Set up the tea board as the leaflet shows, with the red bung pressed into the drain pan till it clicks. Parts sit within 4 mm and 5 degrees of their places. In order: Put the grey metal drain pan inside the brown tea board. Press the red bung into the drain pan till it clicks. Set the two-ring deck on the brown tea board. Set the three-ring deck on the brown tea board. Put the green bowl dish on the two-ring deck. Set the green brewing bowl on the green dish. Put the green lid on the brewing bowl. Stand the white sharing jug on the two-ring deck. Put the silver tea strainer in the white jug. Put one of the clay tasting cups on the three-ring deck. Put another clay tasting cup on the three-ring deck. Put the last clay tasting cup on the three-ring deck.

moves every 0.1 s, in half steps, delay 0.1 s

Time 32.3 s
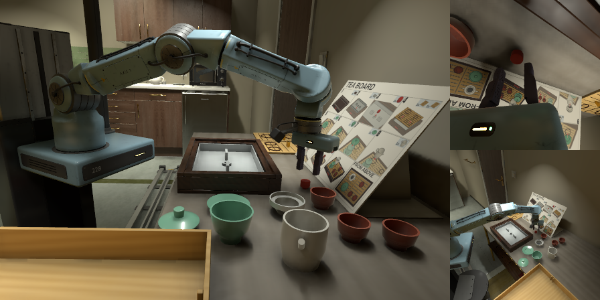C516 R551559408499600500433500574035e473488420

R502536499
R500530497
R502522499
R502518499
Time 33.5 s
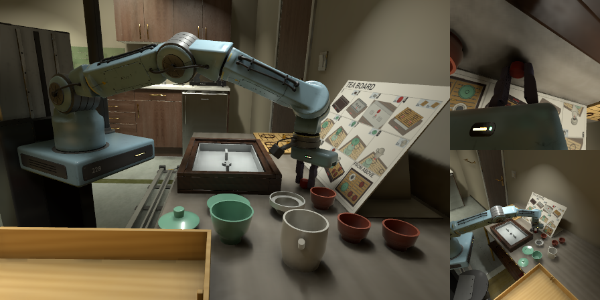C516 R551568407500600500432500574023e474493419

hold
hold
hold
R500492500
R500476500
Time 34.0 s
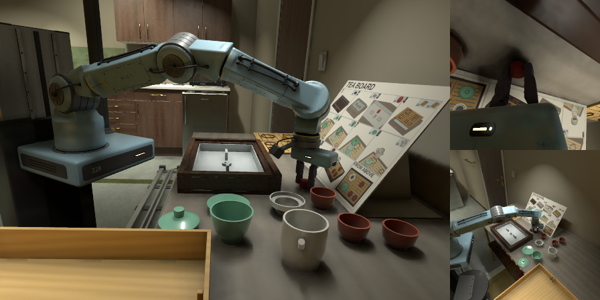C516 R551568407500600500432500574022e474493419

R496454501
R491432505
R475426514e471434492
R452440530
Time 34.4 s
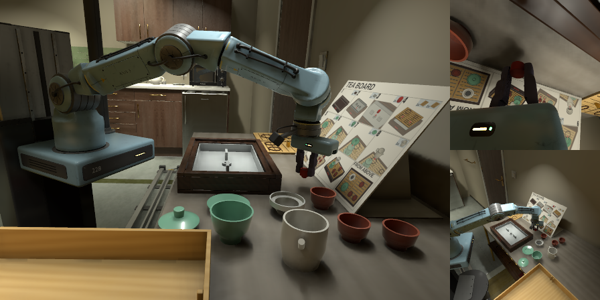C516 R550558408500600500432500574022e472487419

R432456540
R423474547501500502500
R418486551
R412494553
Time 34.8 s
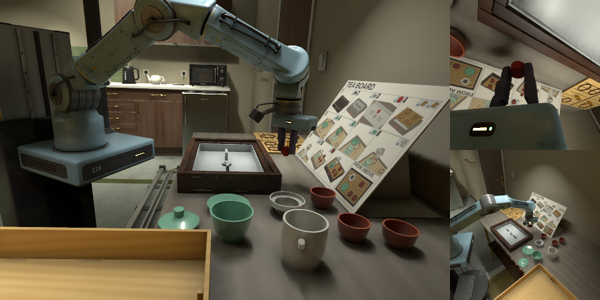C516 R537548416500600500432500574022e461467417

R409502556
R413506555
R420508550
R432510543
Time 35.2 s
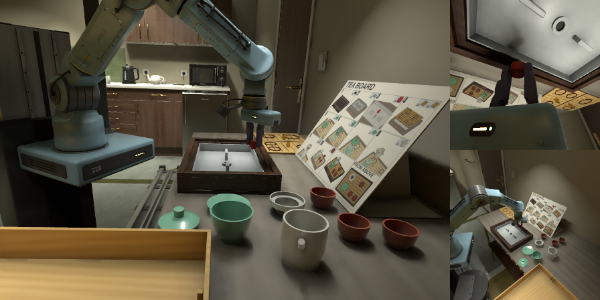C516 R517548428500600500432499574022e450452420

R440514537
R452518530
R466520521
R481520512
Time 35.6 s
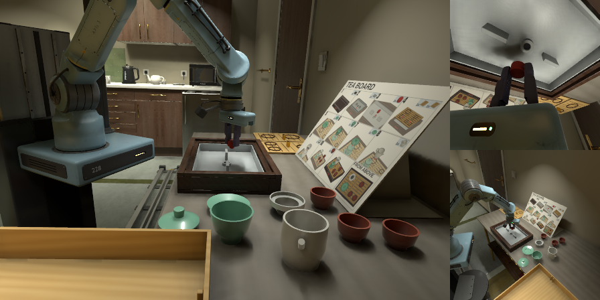C516 R504551435500600500432499574022e444445423

R494516505
R498510501
R500506500
hold
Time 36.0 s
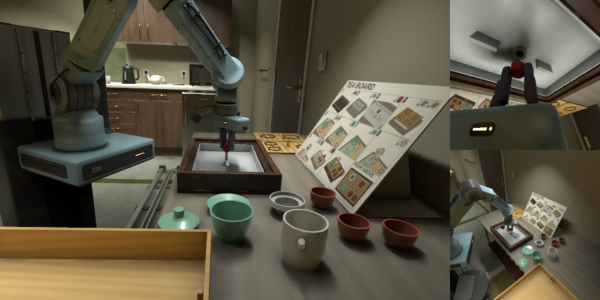C516 R501554437499600501432499574022e445446423

hold
hold
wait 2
R500510500500500497500
R500522500504500495500e506512485
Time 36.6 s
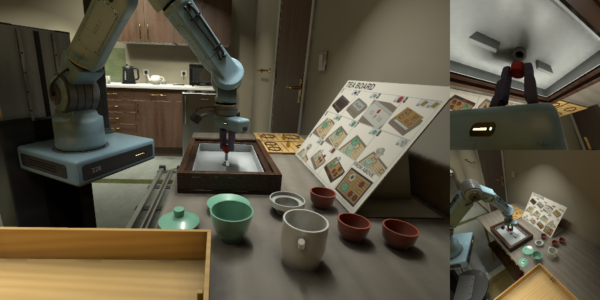C516 R501555437500600501432499574022e445446423

R501528502504500495500e508516484
R500526500502500496500
R500520503
R500516500
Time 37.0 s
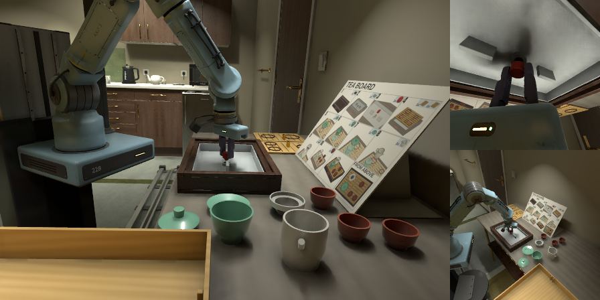C516 R501561437503600502432500574022e447449421

R502514499
R502510499
R499512498
R499514498
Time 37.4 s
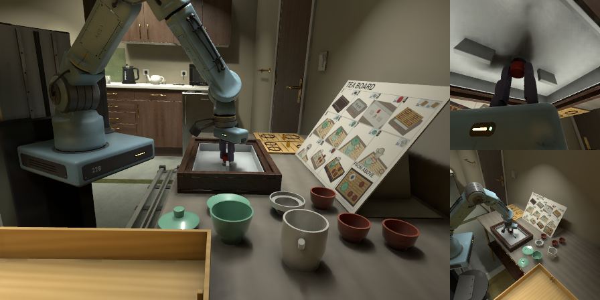C516 R502563437503600502432500574022e448450421

R499518498
R499518498
R499516498501500502500
hold
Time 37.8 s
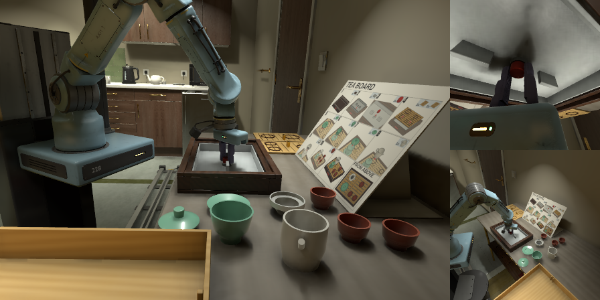C516 R502564437503600502432501574022e449451421

R499506498
R499500498
R499498498
hold
R500498500
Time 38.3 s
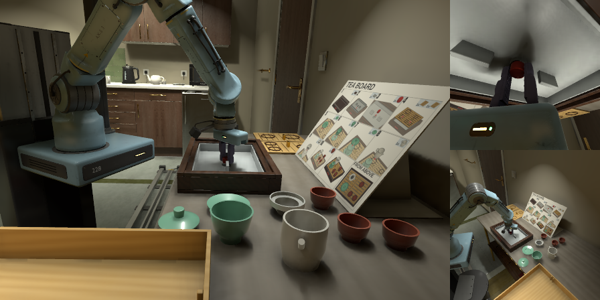C516 R501564437503600503432500573022e449451421

hold
R500498500500500500513
hold
hold
hold
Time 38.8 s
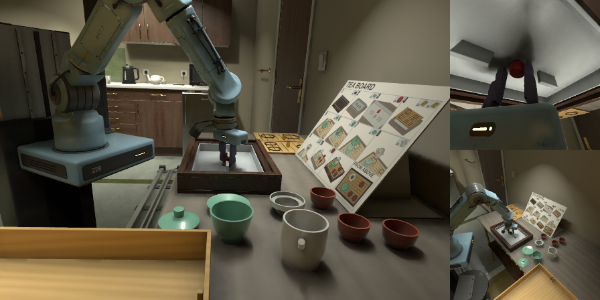C516 R501564437503600503432500573035e449451421

R500500500
R498500501
R498496504
R498480504
R502464506500502500500
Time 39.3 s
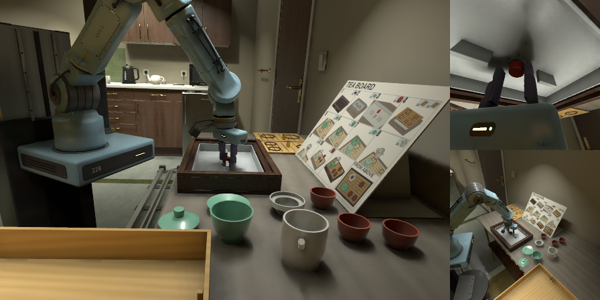C516 R501563438503600503432500574035e448450421

R518456526503506498500
R536458553504510495500
R549470573505514494500
R557482583505518494500
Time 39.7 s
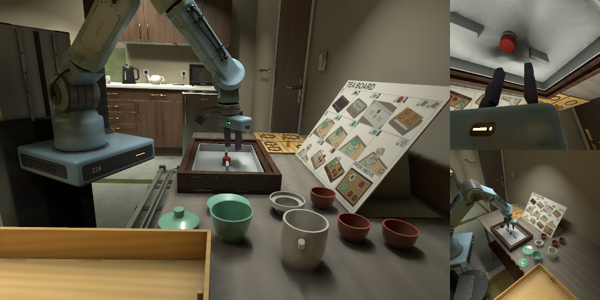C516 R506554446506600504436500577035e446447425

R559492586507518492500
R560496587507518492500
R559496583505520491500
R562496586505520491500
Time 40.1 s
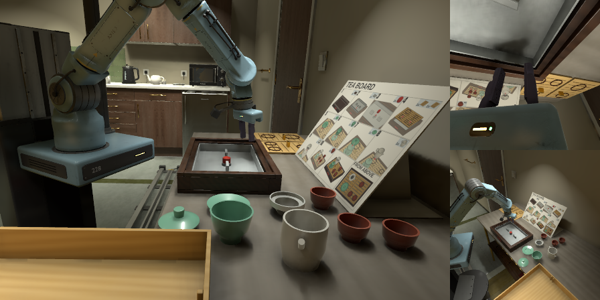C516 R519552464512599508448499586035e454449435

R558496584505518491500
R559496586504518492500
R559496586503518490500
R559496583504518489500e529528561
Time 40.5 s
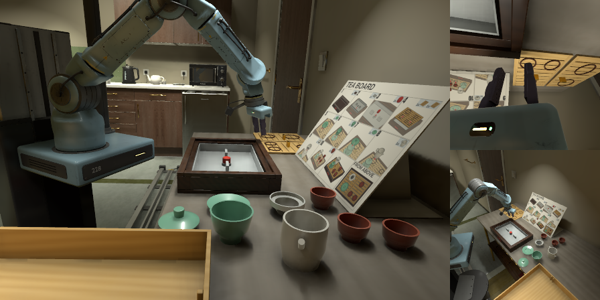C516 R532551484519598509461499592035e461454448

R559496583504518489500e529532561
R558498581503518490500e526534566
R559496586503518490500e524538573
R561496585501520489500e523544576
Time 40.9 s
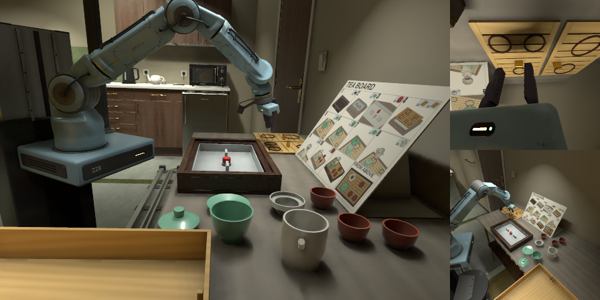C516 R545551502527596508474499597035e467460463

R559498583501520489500
R557500583501518489500
R552502574501516492500
R546506563501514492500
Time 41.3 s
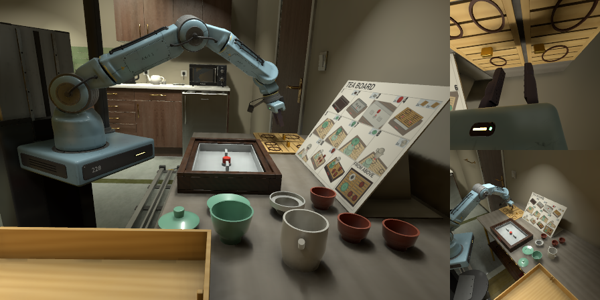C516 R557550520535593505488500599035e472472479

R538514552501512492500
R528518539501510494500
R517518522
R506516508
